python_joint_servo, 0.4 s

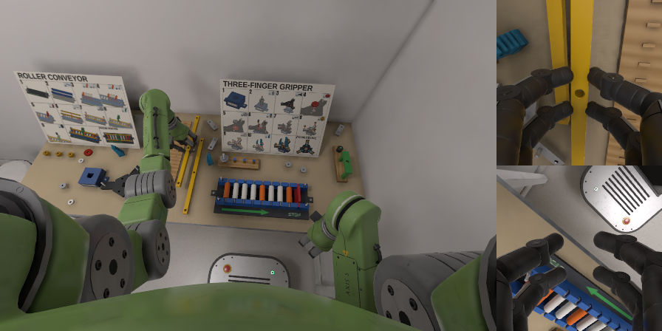R joints -7 -64 50 128 117 151 -10, 217 -180 161, 0 0 -100, -70 72 0, 26, tips 18 -21 146, 18 21 147, -18 21 146, -18 -21 146. L joints 16 15 34 45 51 -119 -67, 563 292 59, 0 -18 -98, 4 98 -18, 10, tips 18 13 146, 18 -13 146, -18 -13 146, -18 14 146. Torso joints 761. Base. Camera 97 6 809, 47 4 -88, 8 -100 0
right.servo_j([-0.125, -1.118, 0.872, 2.236, 2.047, 2.638, -0.169])
right.gripper.move(0.026)
right.move_thumb(0.018, -0.021, 0.146)
right.move_index(0.018, 0.021, 0.147)
right.move_middle(-0.018, 0.021, 0.146)
right.move_ring(-0.018, -0.021, 0.146)
left.servo_j([0.282, 0.257, 0.598, 0.786, 0.883, -2.082, -1.168])
left.gripper.move(0.010)
left.move_thumb(0.018, 0.013, 0.146)
left.move_index(0.018, -0.013, 0.146)
left.move_middle(-0.018, -0.013, 0.146)
left.move_ring(-0.018, 0.014, 0.146)
torso.move(0.761)
base.move(0.000, 0.000, 0.000)

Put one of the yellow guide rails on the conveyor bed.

right.servo_j([-0.125, -1.106, 0.855, 2.236, 2.056, 2.627, -0.162])
right.move_middle(-0.018, 0.020, 0.146)
right.move_ring(-0.018, -0.020, 0.146)
left.servo_j([0.235, -0.098, 0.887, 1.083, 1.153, -2.552, -1.197])
left.gripper.move(0.000)
left.move_thumb(0.018, -0.004, 0.138)
left.move_index(0.018, 0.012, 0.133)
left.move_middle(-0.018, 0.012, 0.133)
left.move_ring(-0.018, -0.011, 0.133)
torso.move(0.764)
